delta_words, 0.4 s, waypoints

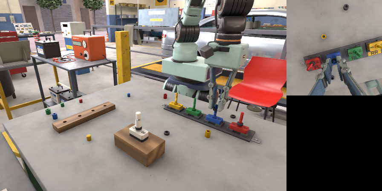R 228 244 503, 0 100 0, -73 0 68, 15. Base. Camera 1201, 0 39 92, 100 1 0

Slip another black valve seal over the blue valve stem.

R right 1 down 22 near 1 tipaway 0 close 15
